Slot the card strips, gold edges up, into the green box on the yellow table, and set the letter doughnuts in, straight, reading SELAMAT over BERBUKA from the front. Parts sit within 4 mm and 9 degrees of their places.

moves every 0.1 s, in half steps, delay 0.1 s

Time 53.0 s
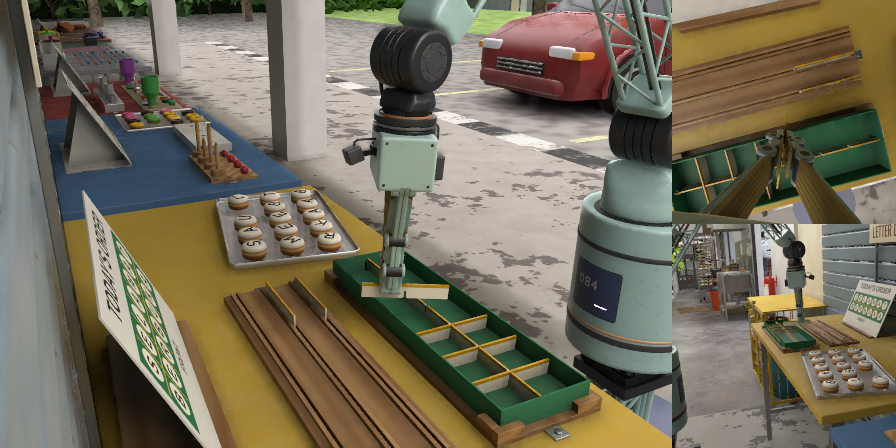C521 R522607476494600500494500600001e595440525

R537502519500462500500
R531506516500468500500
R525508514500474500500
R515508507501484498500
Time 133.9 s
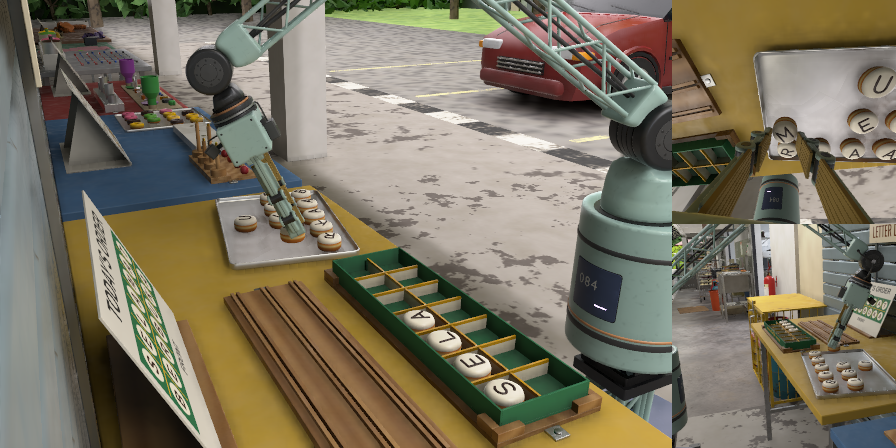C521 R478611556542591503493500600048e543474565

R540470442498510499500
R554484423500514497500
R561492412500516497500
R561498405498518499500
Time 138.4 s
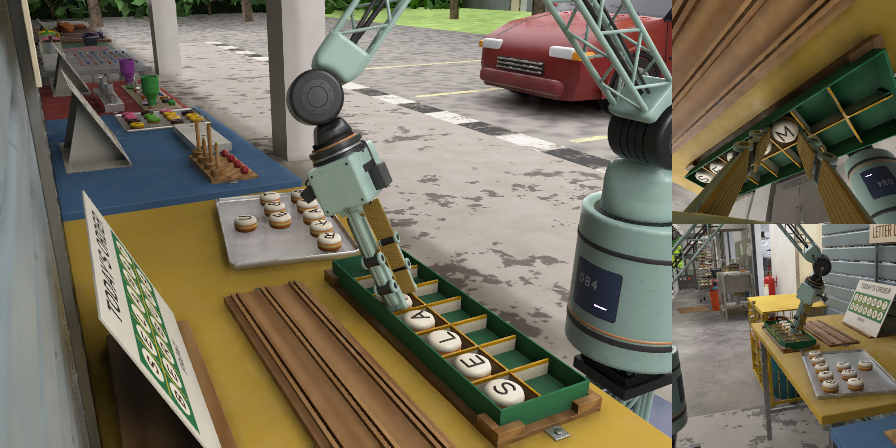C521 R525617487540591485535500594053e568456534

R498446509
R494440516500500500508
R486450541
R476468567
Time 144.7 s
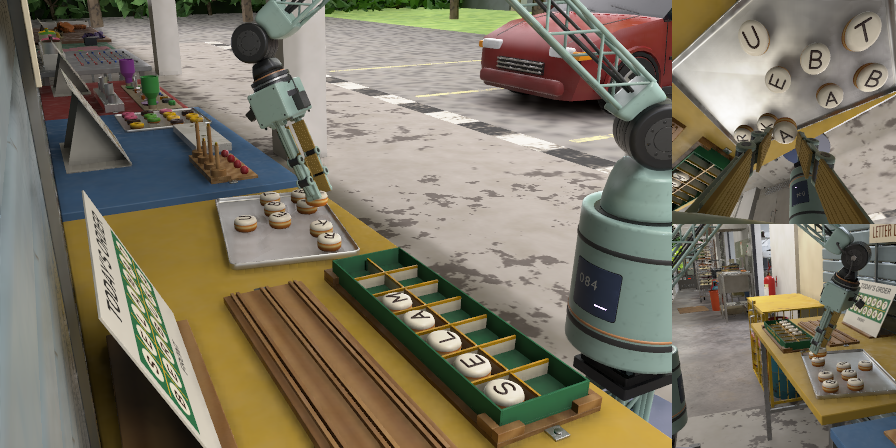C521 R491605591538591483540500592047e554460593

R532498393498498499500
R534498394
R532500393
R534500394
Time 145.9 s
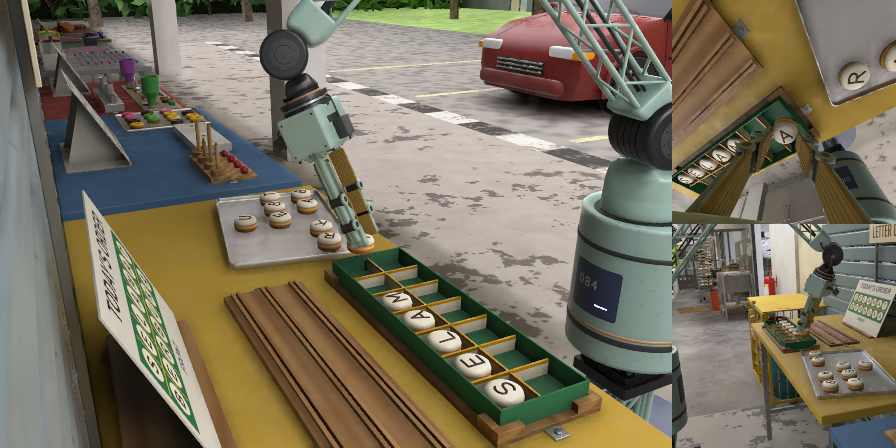C521 R513605521539591486536499593048e566451554

R524510423
R516510448
R507506474
R504506490
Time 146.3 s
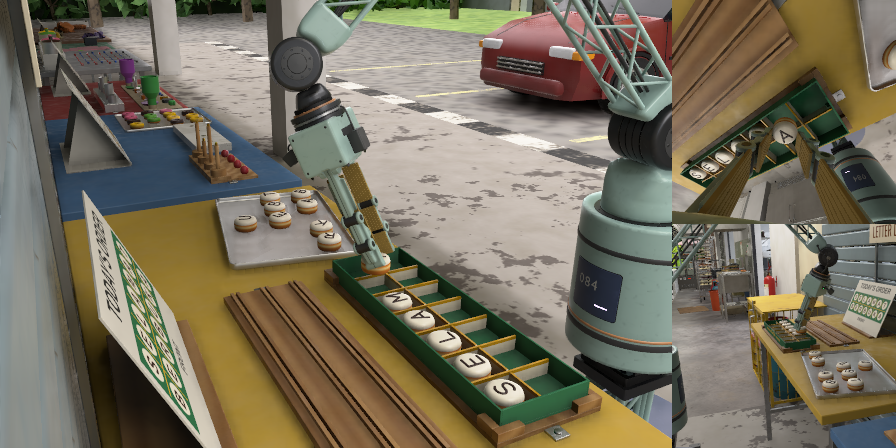C521 R518607504539591486535499594048e568452545

R500504500497500500500
hold
hold
hold
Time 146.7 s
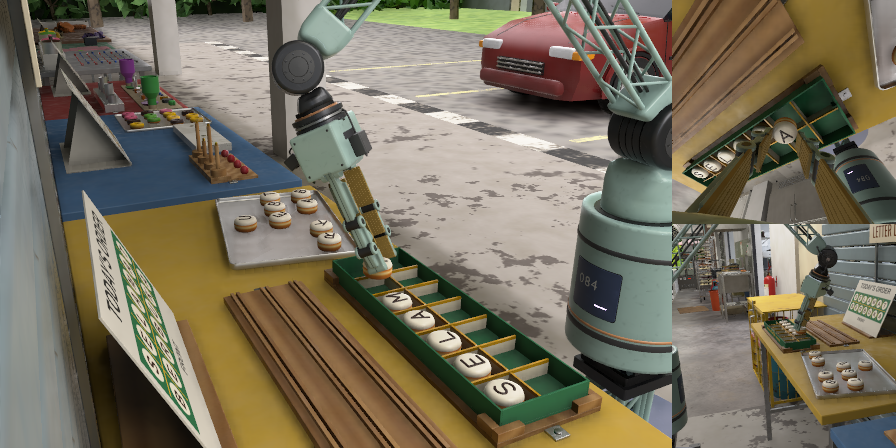C521 R518608503539591485535500594047e568452544

hold
R500512500
R500524500500498500500
R498532499
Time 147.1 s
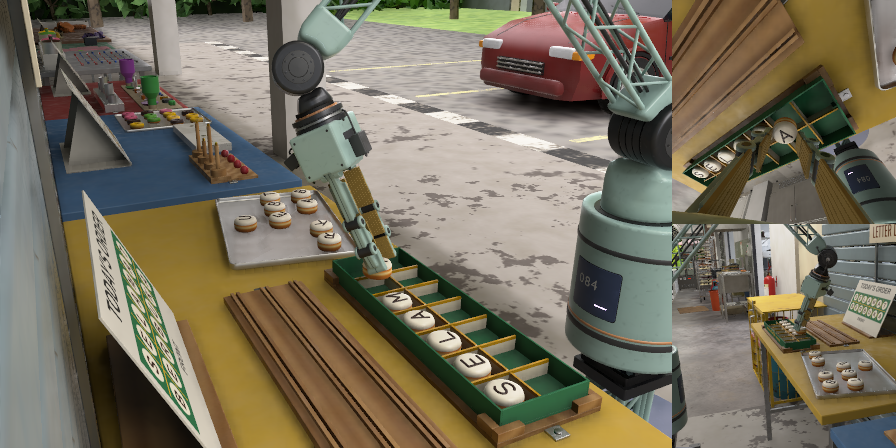C521 R518608503539591485535500594047e567452544

R498532499500498500500
R500528500
R500520500
R500510500
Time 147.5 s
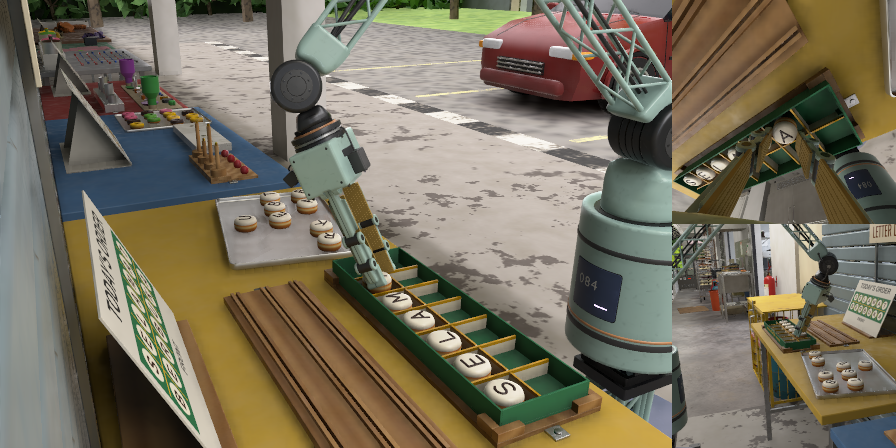C521 R518615503540590486534500594048e564456543

R500506500
R500502500
hold
hold
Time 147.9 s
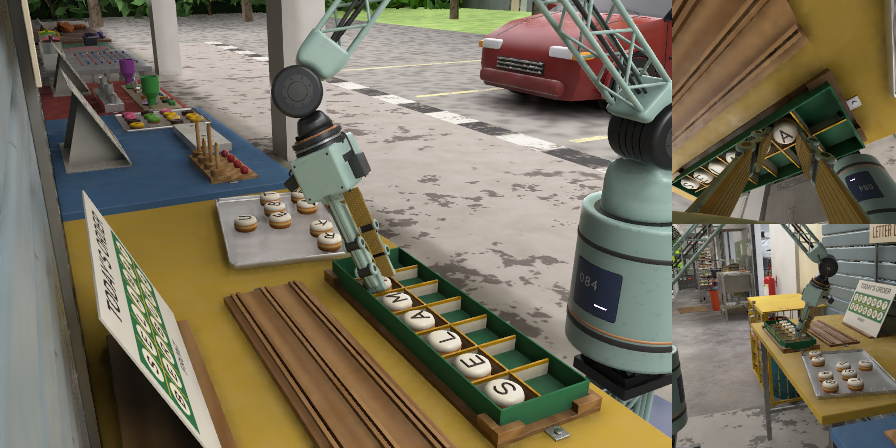C521 R518617503540591486534500594048e563457543

hold
R500502500500500500506
hold
R500500500
hold
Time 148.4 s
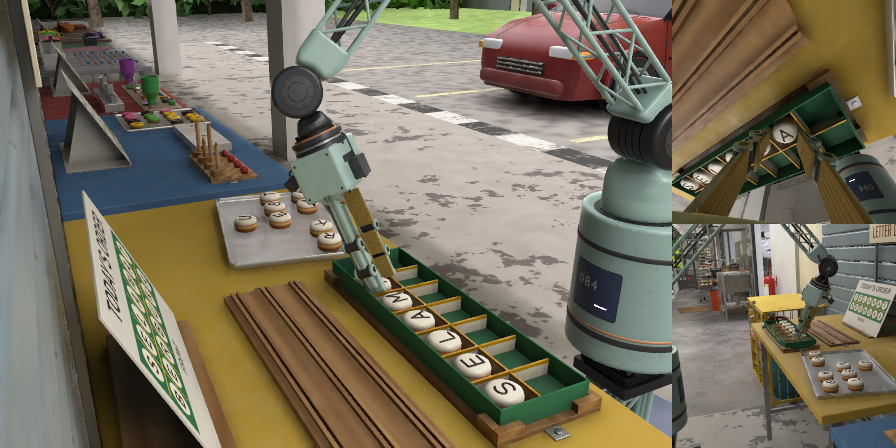C521 R518617503540591486534500594053e563457542

hold
hold
R500484500
R499464502
R498446506
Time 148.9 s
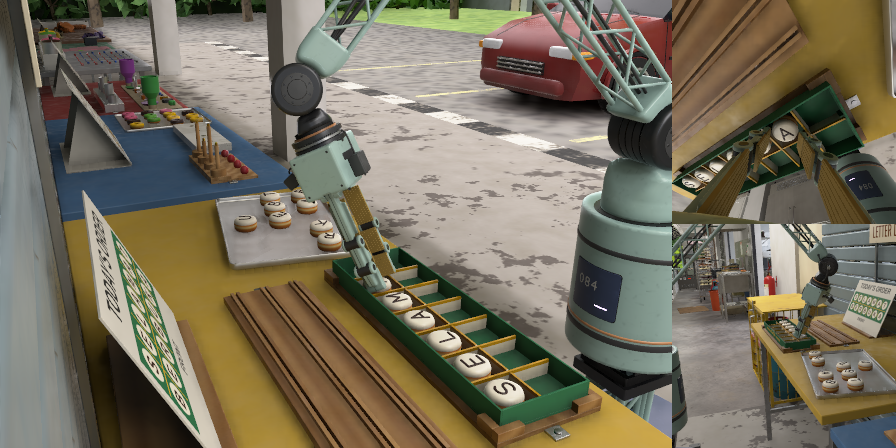C521 R518615503540591486534500594054e564456543

R491440516500500500507
R483450541500502500500
R472466566
R462486586500504497500
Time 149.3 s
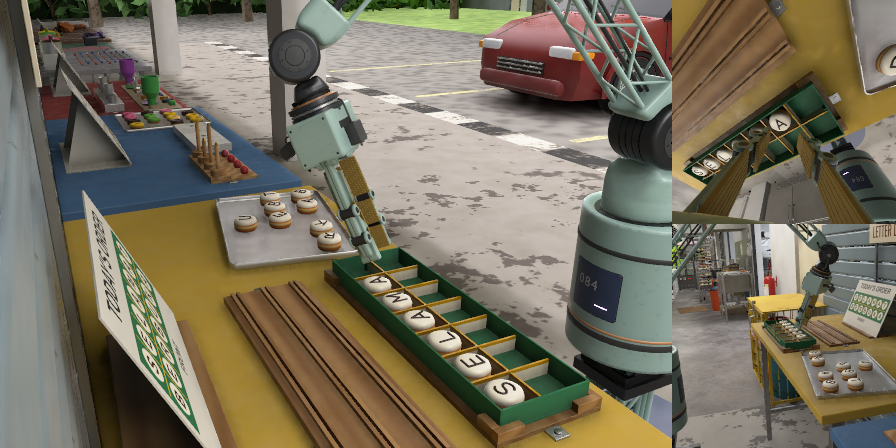C521 R515603509538591485535501594058e569450547

R456496597500504497500
R453500602501504498500
R453502602501504498500
R453504602
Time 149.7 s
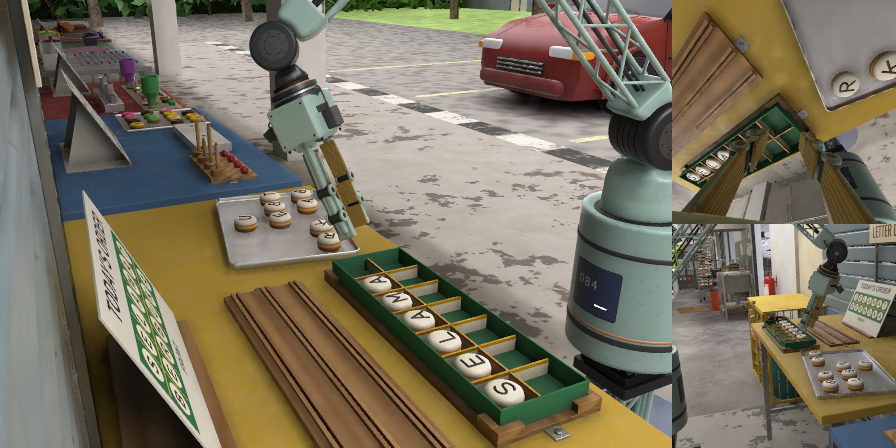C521 R506602530539591483538501593061e565451559

R453502602503502500500
R455500601504504501500
R453502602504504501500
R455502601
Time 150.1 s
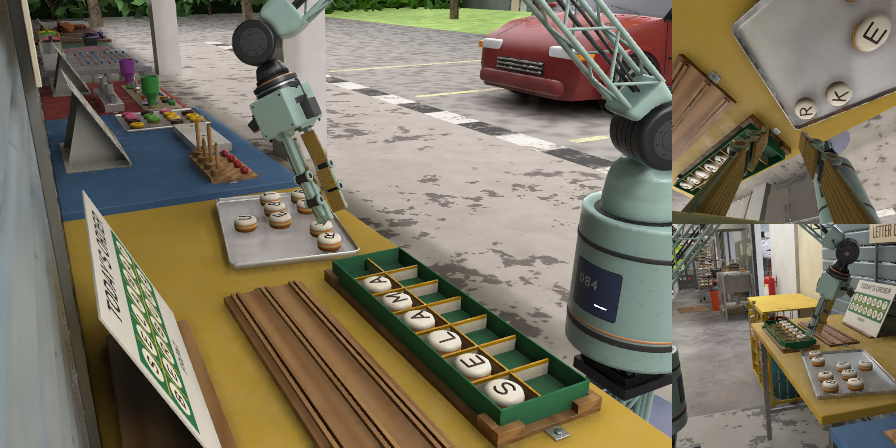C521 R495602553539590482541501591061e559455572

R455502601503502500500
R455502601503504500500
R453504602502504501500
R453502602503504503500
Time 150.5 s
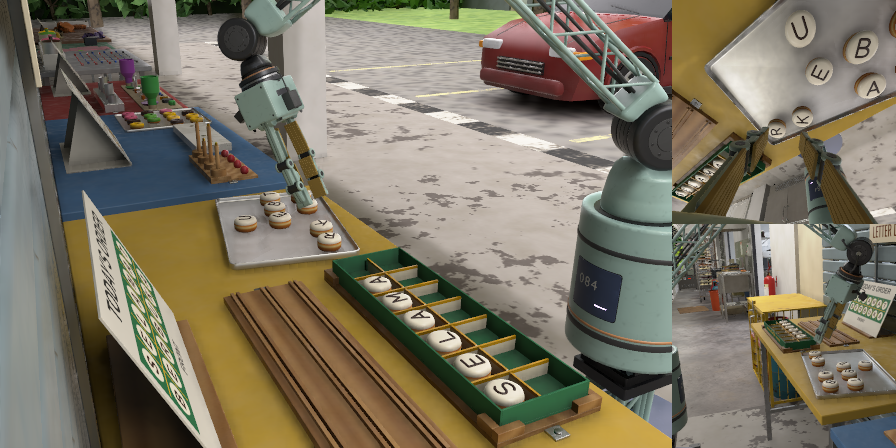C521 R485602575539590480543501590061e553461584

R453504602
R455506601503502500500
R455514601503504500500
R453520600
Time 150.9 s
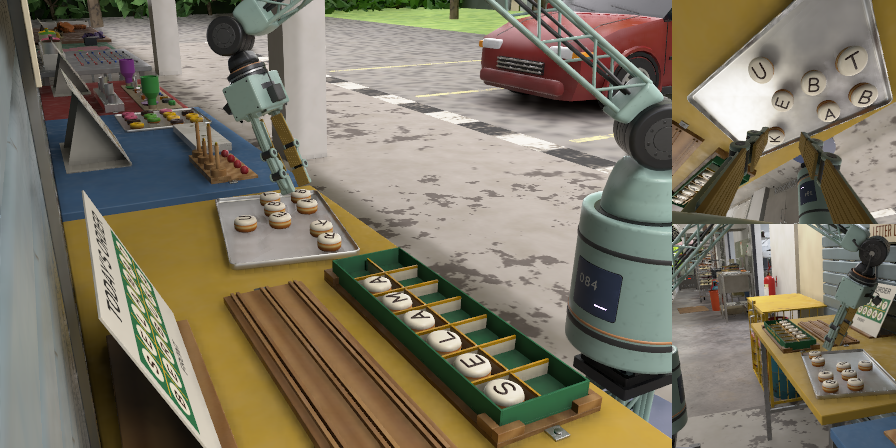C521 R475602597538590479546501589061e547469597

R454524598503504503500
R454528598
R457528598502504501500
R459528586
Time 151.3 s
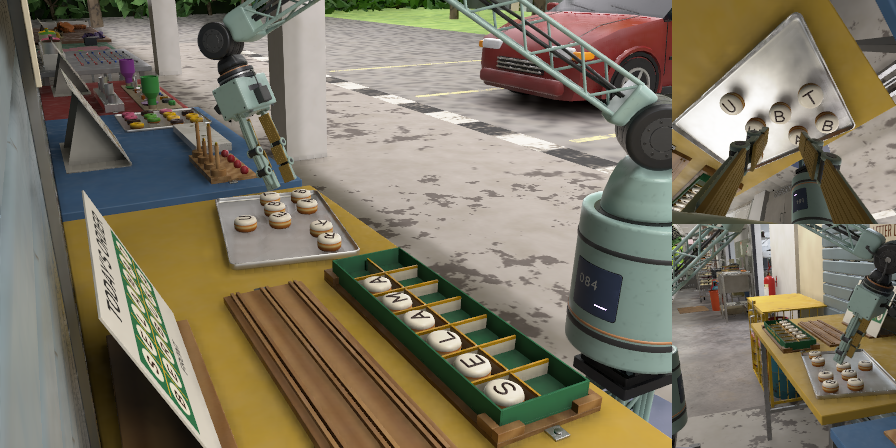C521 R466607619537590478548501587061e540481610

R467526572503502503500
R479522543
R491516519
R495510506
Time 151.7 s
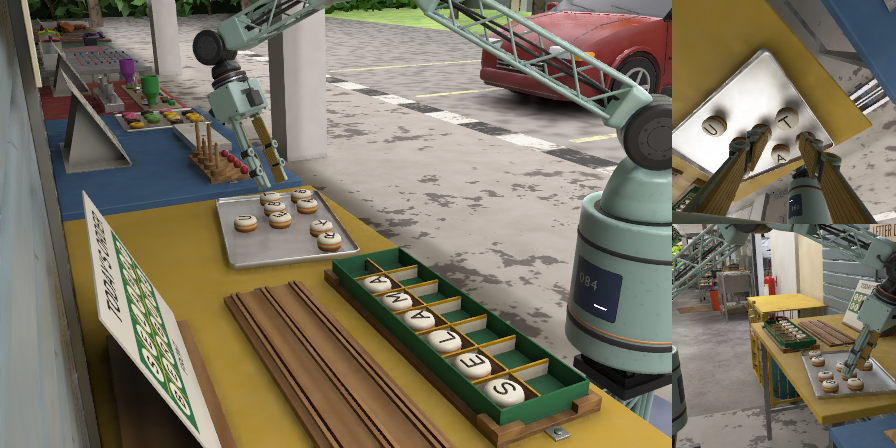C521 R460612632537590478550501587061e535493619

R499506502
hold
hold
hold
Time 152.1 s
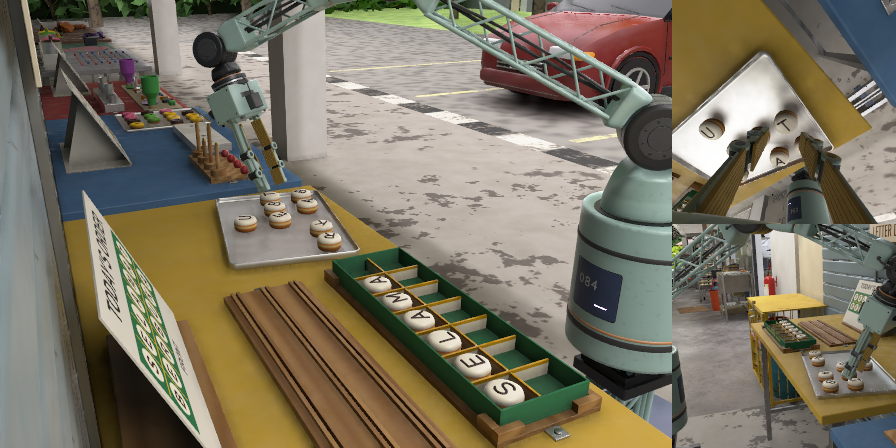C521 R459613632536591479550500587061e534493619

R499510502
R499520502501502498500
R500526500
R500524500
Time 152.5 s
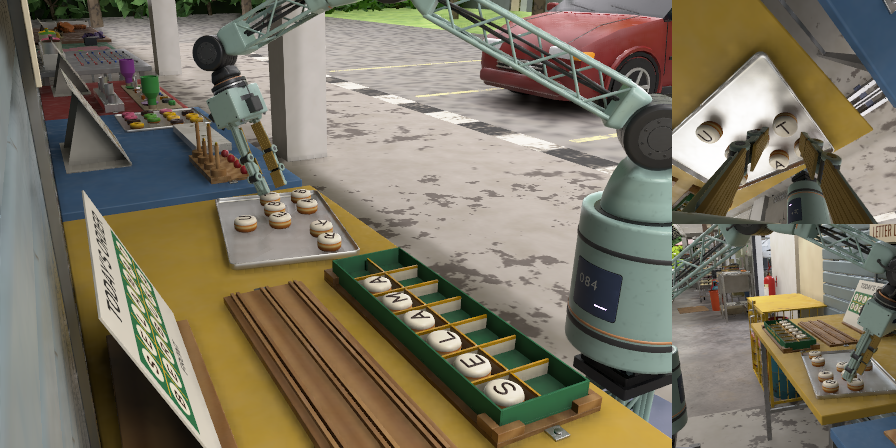C521 R459616633537591479551500586061e534494620

R500518500
R500512500
R500504500
hold
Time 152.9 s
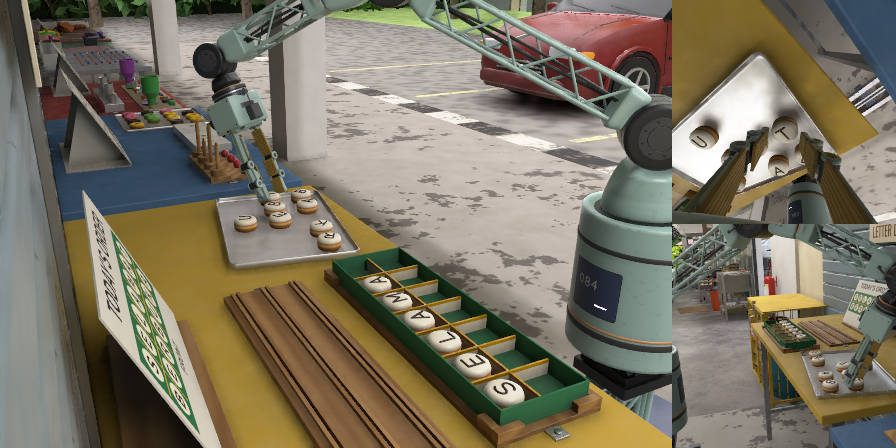C521 R459619633537591479551499586061e533497620

R500500500500500500487
hold
hold
hold
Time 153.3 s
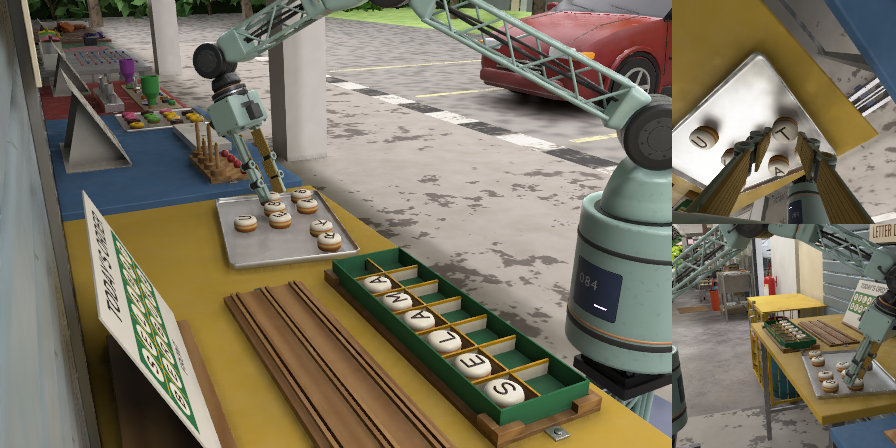C521 R459619633537591479551499586050e532497620

hold
hold
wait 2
R500496500
R500494500
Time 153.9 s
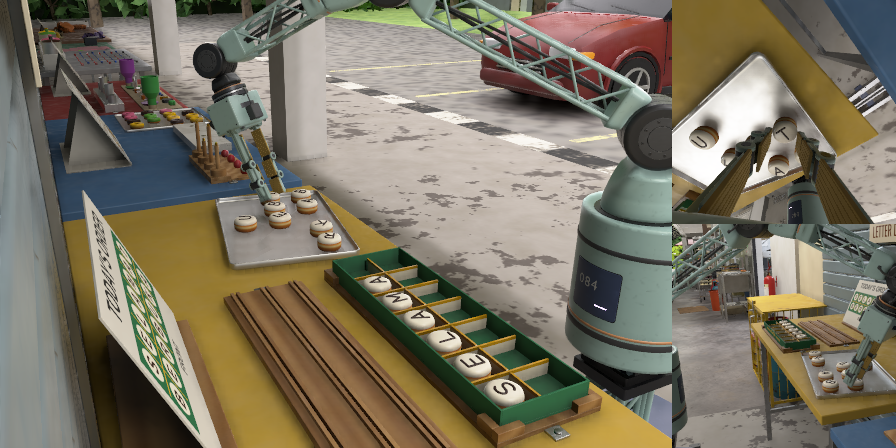C521 R459619633537591479551499586048e533497620

R500494500
hold
hold
R500484500
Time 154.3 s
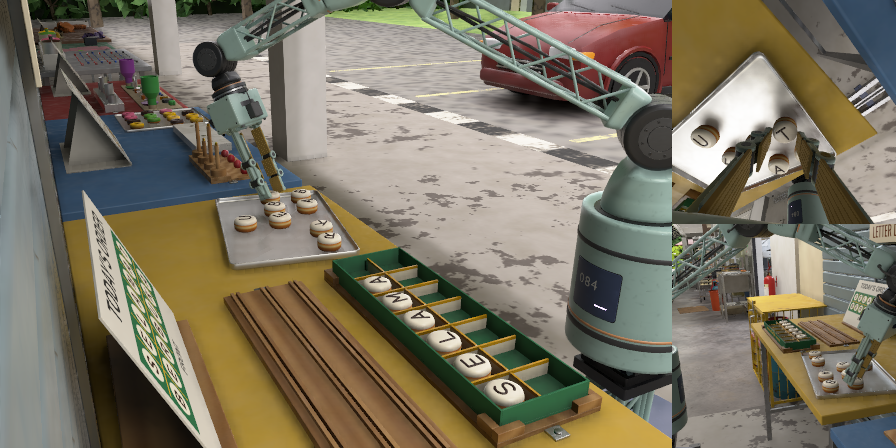C521 R459618633537591479551499586048e533496620

R501468498
R502450494
R506444484500498500500
R517452459
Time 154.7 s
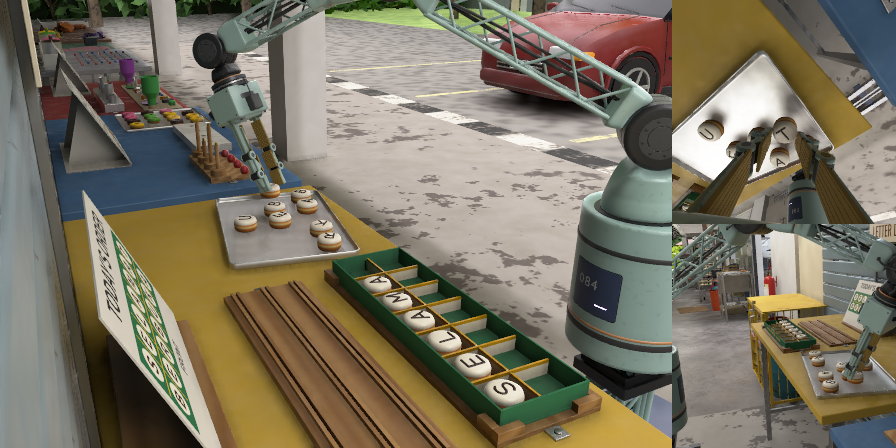C521 R460612632537591479551500586048e535493619

R528468434500498500500
R539486412500496500500
R544492403498496499500
R545496399500496497500
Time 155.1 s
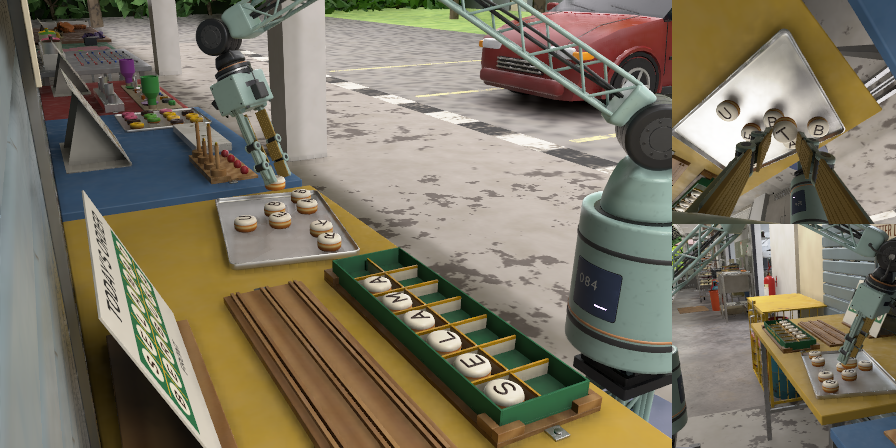C521 R465605619536591480549500587048e540481611

R545498399500496497500
R547498398498496499500
R545498399497496500500
R544498398498496499500
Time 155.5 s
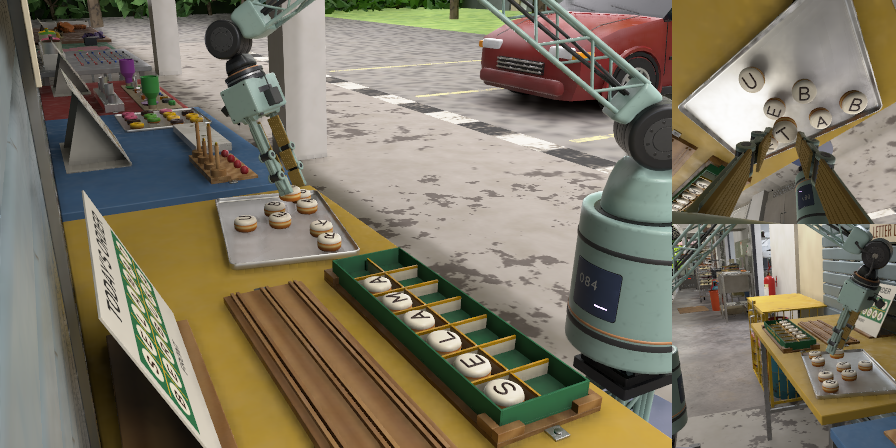C521 R476605597537591482546499589048e546470598

R545500399498496499500
R544500398498496499500
R547498398498496499500
R545498396497496500500
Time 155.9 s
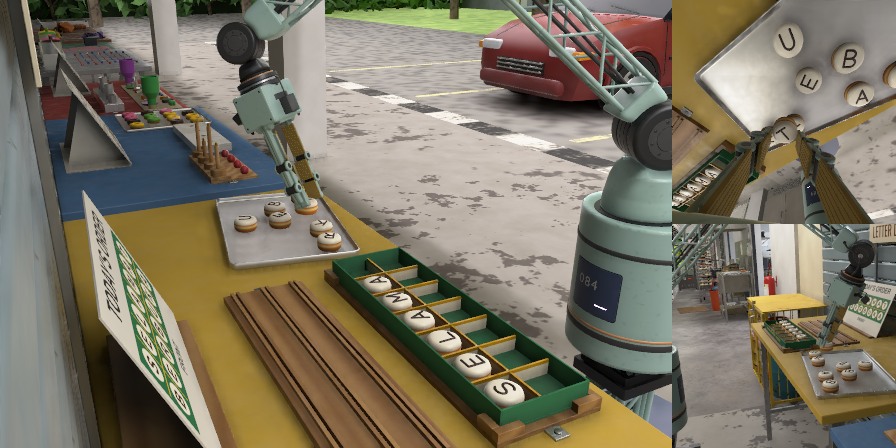C521 R486605575538591483543499590048e552462585

R545498399496496499500
R544498398497496497500
R544502398
R547502398498498499500
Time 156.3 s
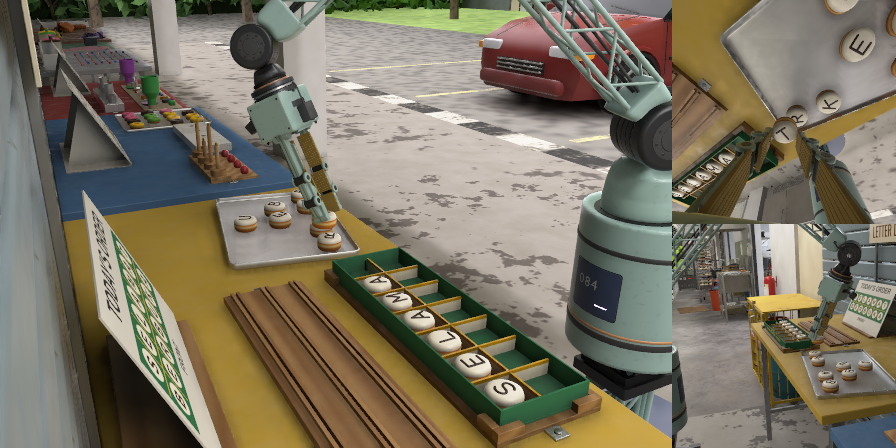C521 R496604552539591485539499592048e557457572

R545502399497496500500
R543504402496496499500
R539508409497498497500
R529508430496498499500
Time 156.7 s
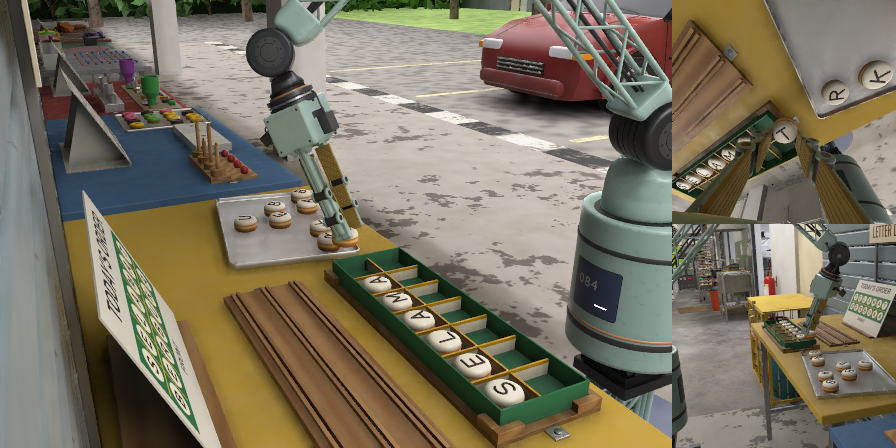C521 R506605530539591486537499593048e563453559

R521508452
R511506478
R502506491
R497504500498500499500
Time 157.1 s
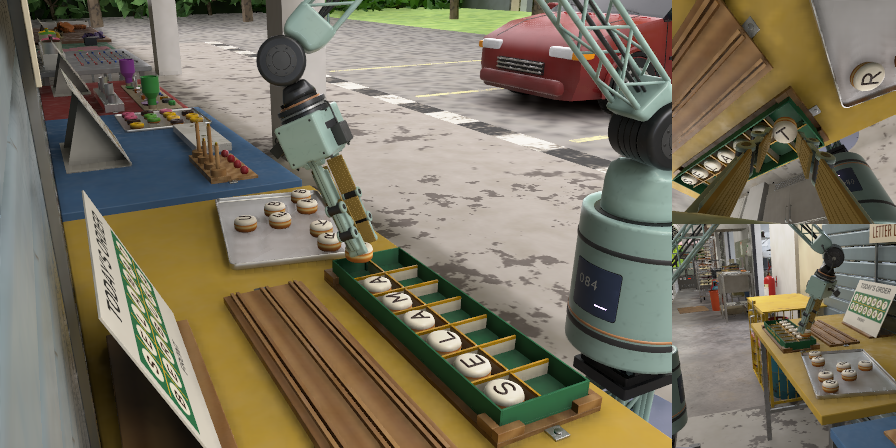C521 R511607519539591486535499594048e564453553

hold
hold
hold
R500512503
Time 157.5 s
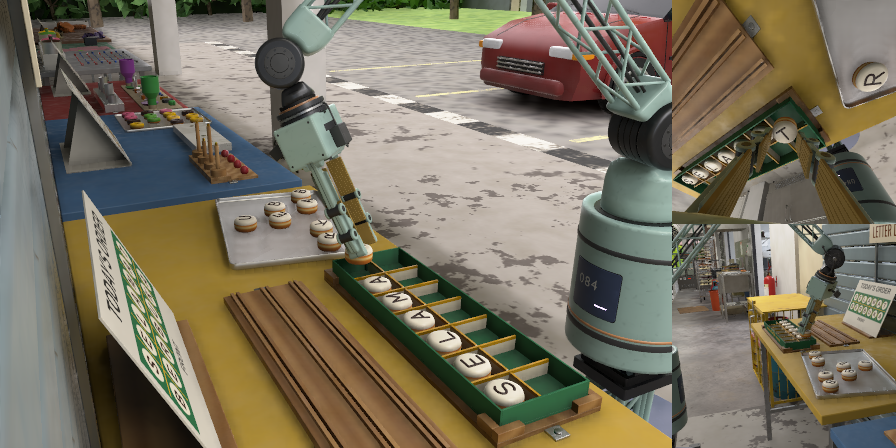C521 R511607519540591485535499594048e564454553

R500524503499500502500
R499532502
R500532500
R500528500
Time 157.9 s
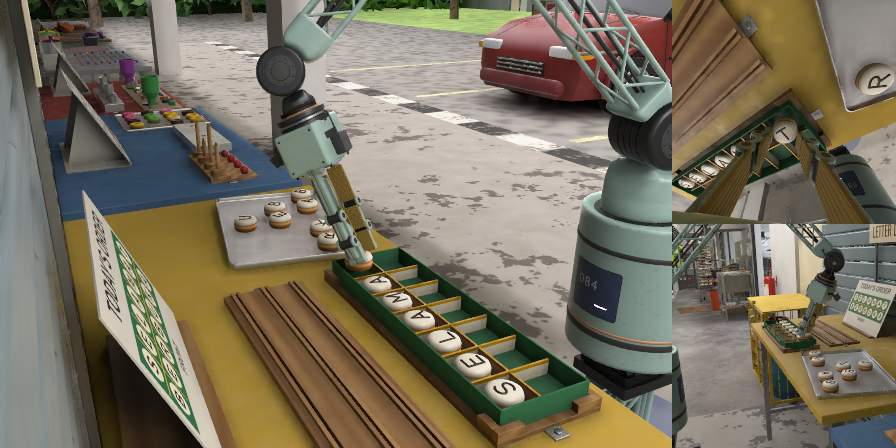C521 R511612519540591485535500594048e562455553

R500520500
R500512500
R500506500
R500502500
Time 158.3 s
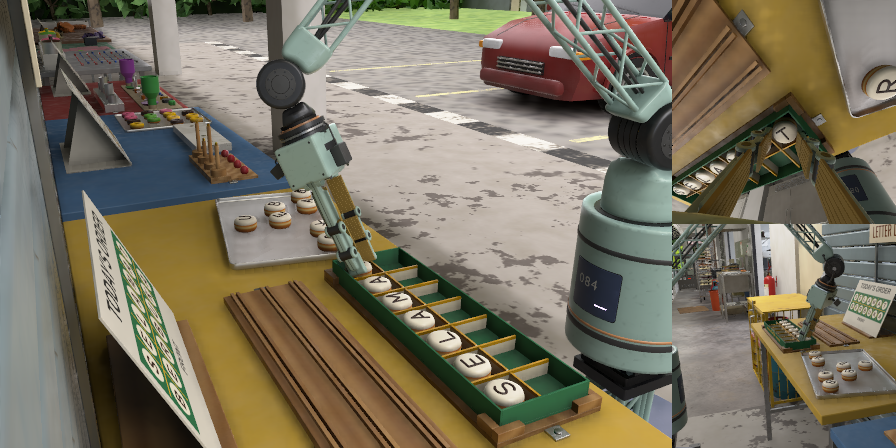C521 R511617519540591485535500594048e559458552

hold
hold
R500500500500500500505
hold
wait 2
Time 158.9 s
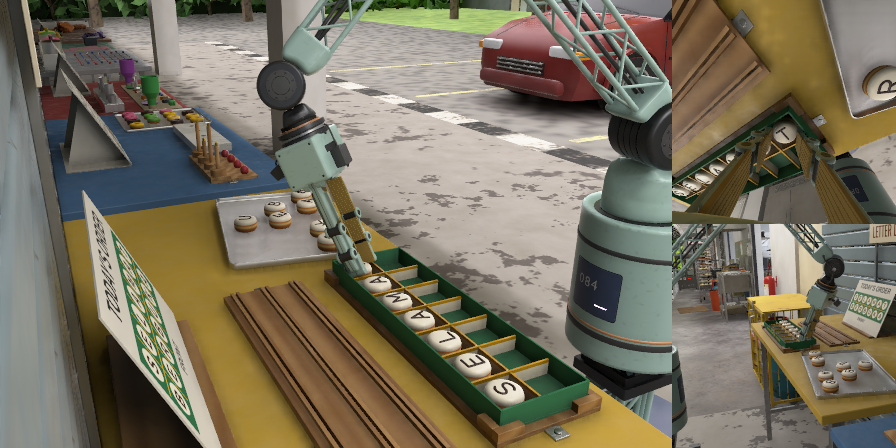C521 R511617519539591485535500594049e559458552

hold
hold
R500484500
R500466500
R499446507500502503500
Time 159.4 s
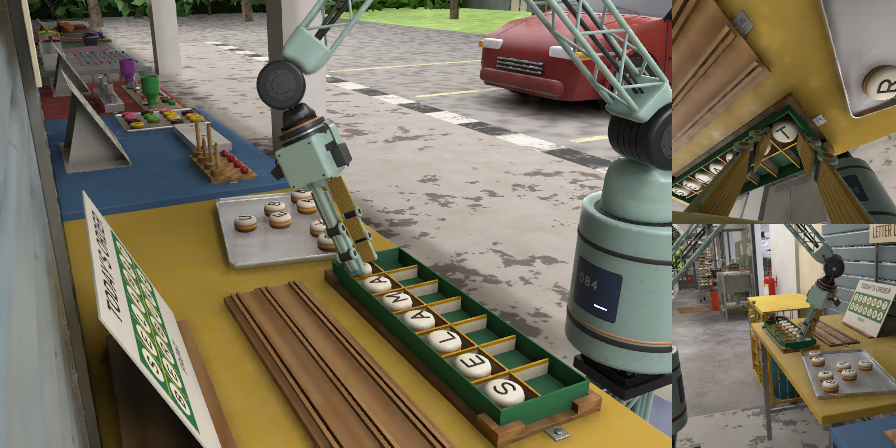C521 R511616519540591485535500594053e560457552

R491440516502504504508
R480448541503508508500
R466468563507514514500
R459484584510518519500
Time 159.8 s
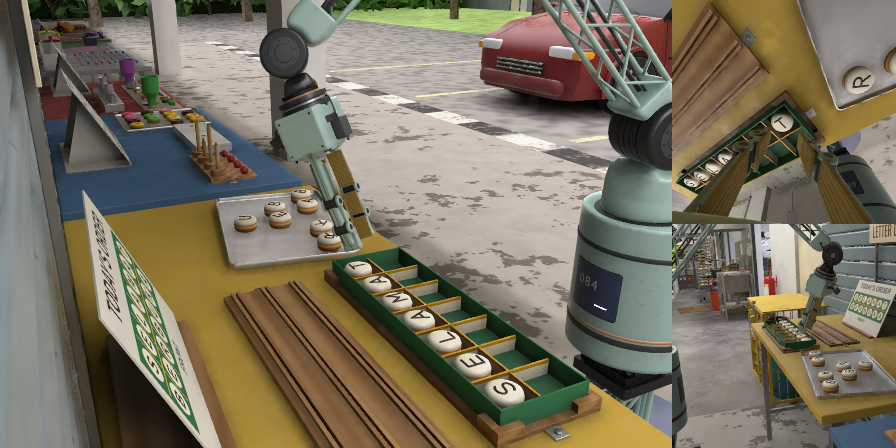C521 R508604524535592485538501592058e567450556

R454494595513520522500
R450500603514522523500
R449500601516522524500
R449498601519522524500
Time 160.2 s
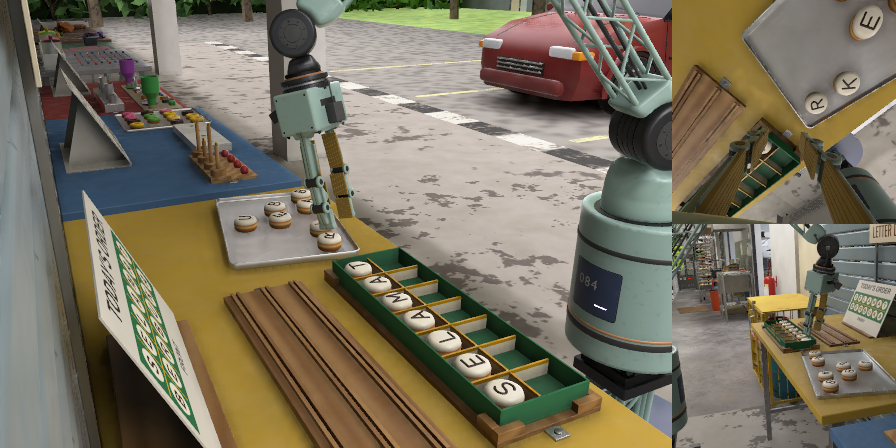C521 R499602544519597487552501585061e572444566

R449500601520520526500
R449500601522520524500
R449500601523522523500
R449506601524522521500
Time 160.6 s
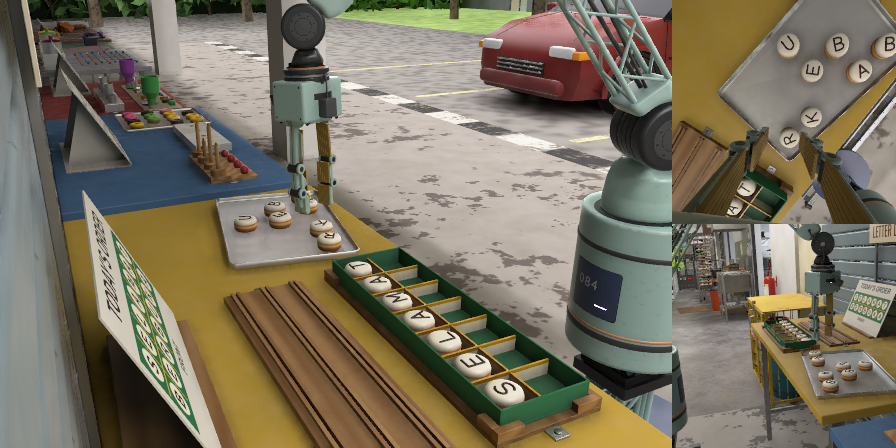C521 R488602566502600497565501576061e576441574

R449510601526522522500
R450518600526522522500
R452522598525522520500
R452526598527520518500
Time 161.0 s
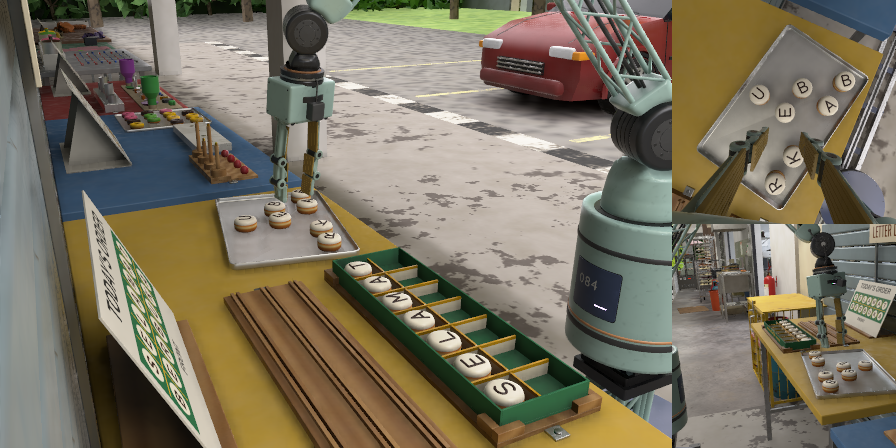C521 R477604588489599512577501564061e574442579

R451526596527520518500
R456524587525518517500
R464522572524516513500
R478518544516510509500
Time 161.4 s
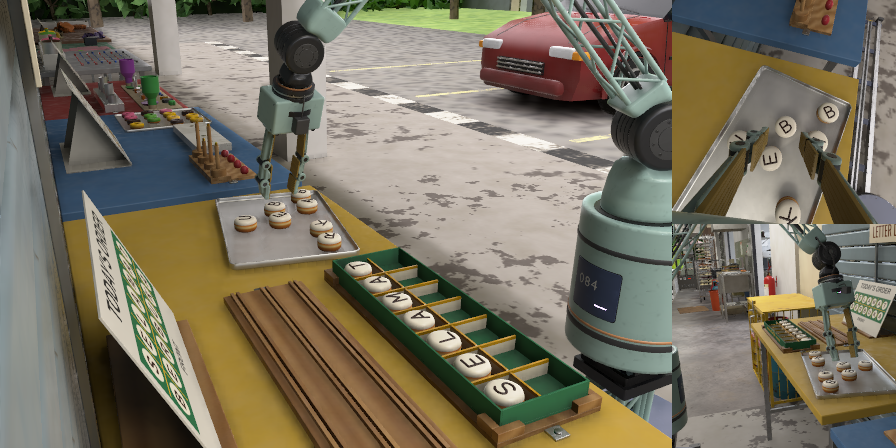C521 R467610608482594529586501552061e567448582

R487514521510504506500
R496506507507502504500
R497506500
hold
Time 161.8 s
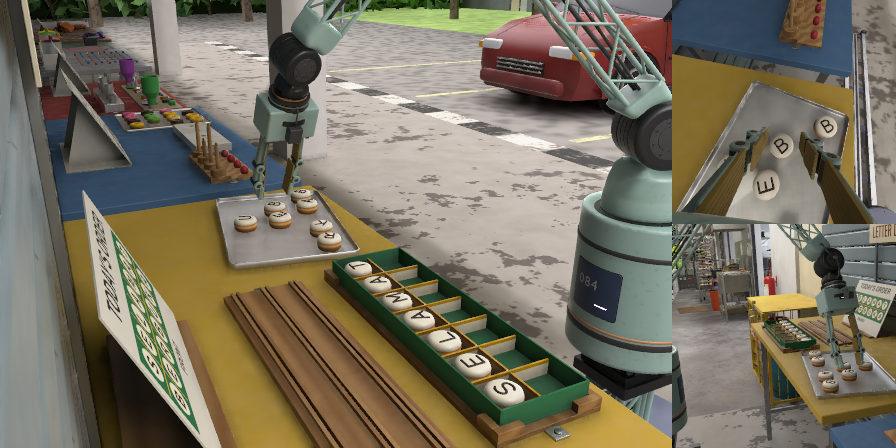C521 R464613615480591536588501547061e563451582

hold
R500510497
R500522494
R498528496
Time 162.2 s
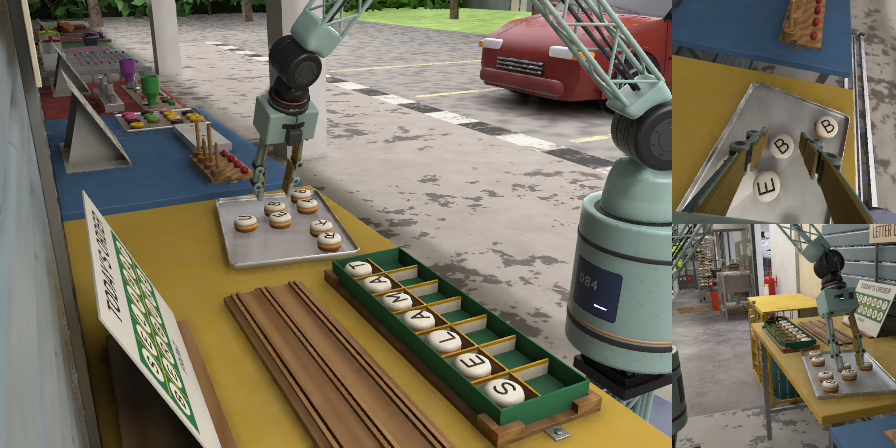C521 R464613615480591537588500547061e562452582

R500524497
R501516498
R500512500
R502506501
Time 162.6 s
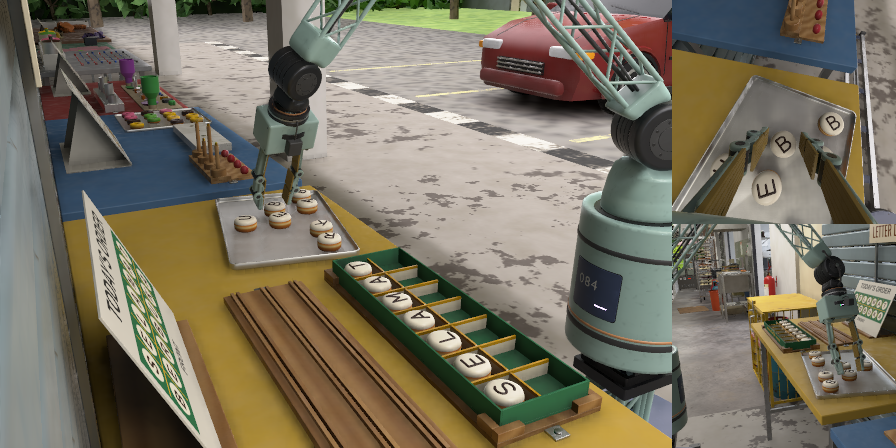C521 R463619614480591537588500547061e560454581

R500504500
hold
R500500500500500500486
hold
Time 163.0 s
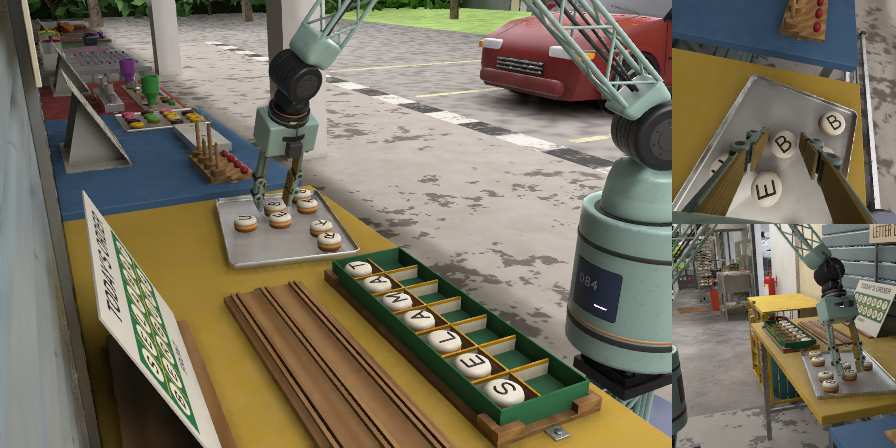C521 R463620614480591537588500547061e559455581

hold
hold
hold
R500502500500500500490
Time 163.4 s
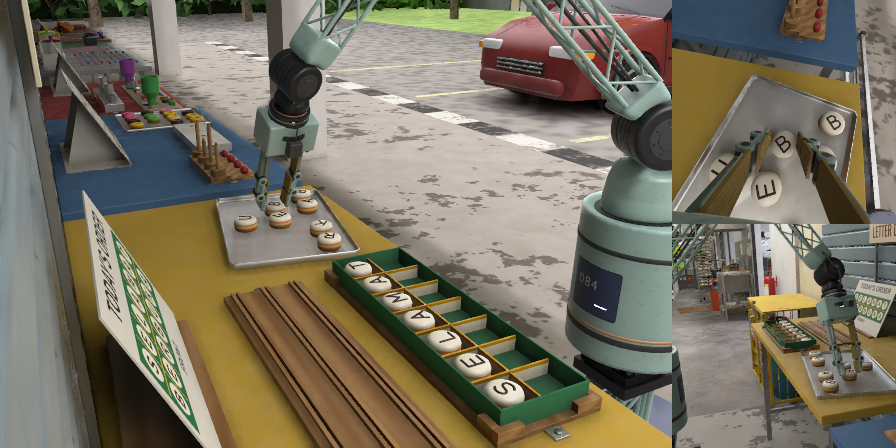C521 R463619614480591537588500547049e559455581

hold
R500500500500500500505
R500500500500500500505
hold
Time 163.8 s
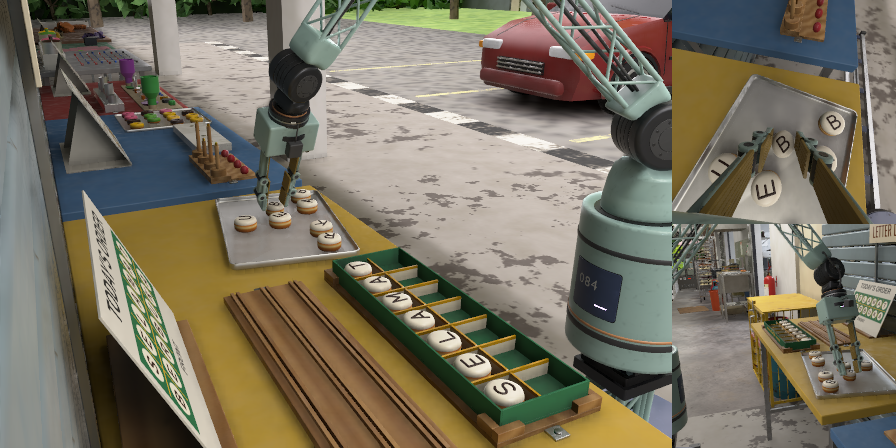C521 R463619614480591537588500547042e559455581

hold
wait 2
R500496500
R500494500
R500494500
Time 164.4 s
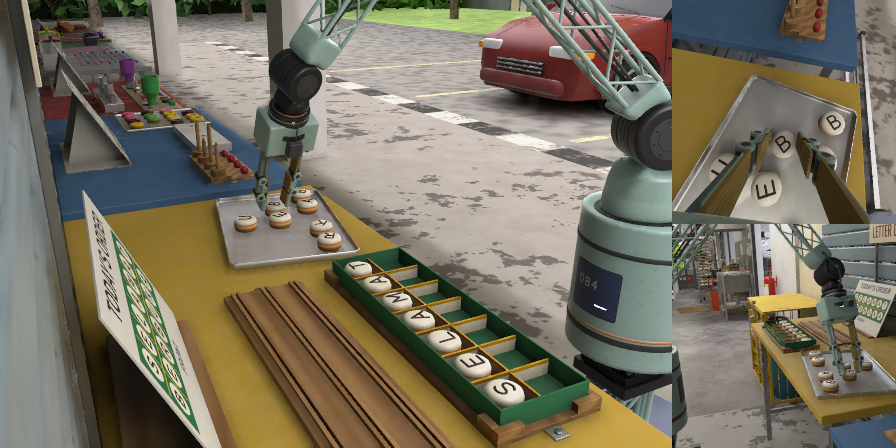C521 R463619614480591537588500547049e559455581

hold
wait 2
R500500500500500500512
hold
hold
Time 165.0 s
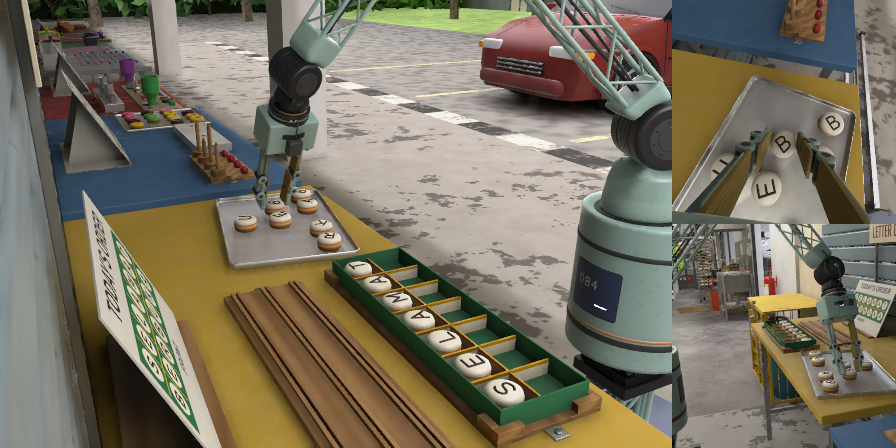C521 R463618614480591537588500547049e560454581

hold
hold
hold
R500502500
R500506500
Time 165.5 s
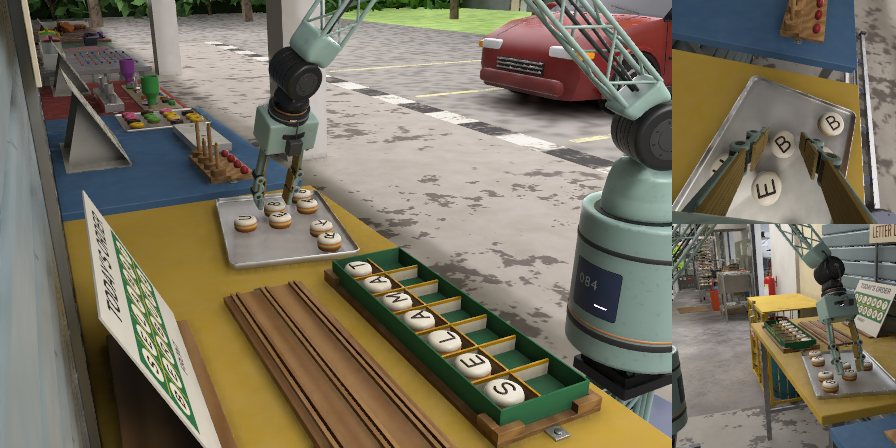C521 R463618614480591537588500547061e560454581

R500508500
hold
hold
hold
R500500500500500500486
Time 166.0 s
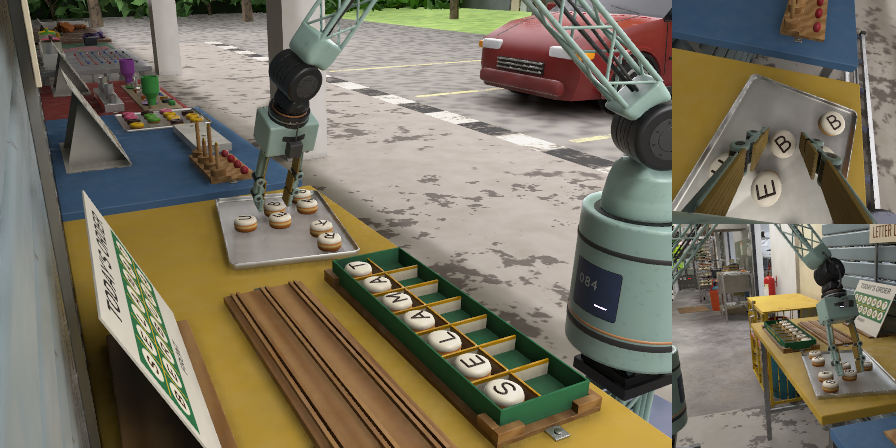C521 R463620614480591537588500547061e559455581

hold
hold
hold
hold
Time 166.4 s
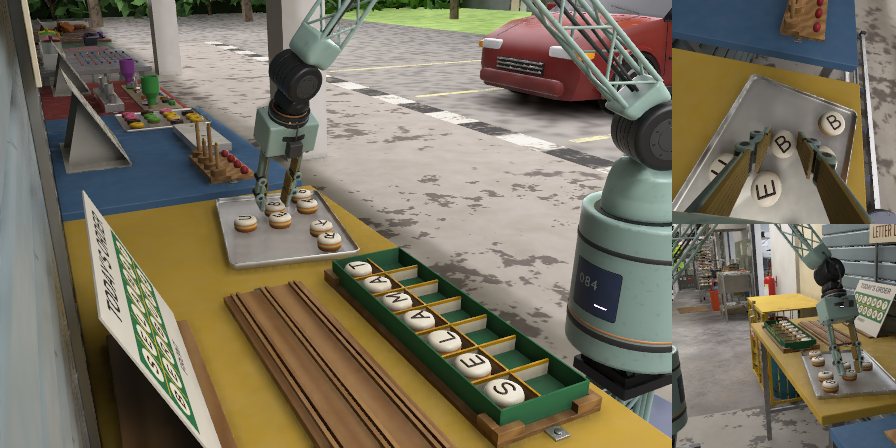C521 R463620614480591537588500547050e559455581

hold
hold
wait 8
R500496500
R500492500
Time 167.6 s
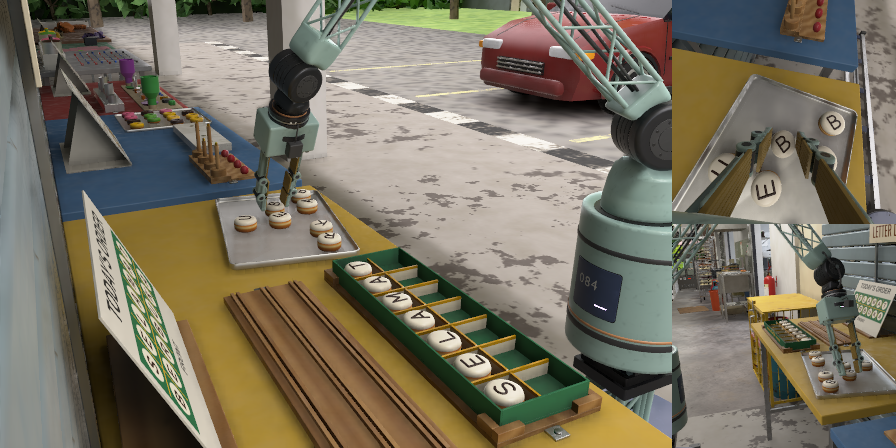C521 R463620614480591537588500547047e559455581

hold
hold
hold
hold
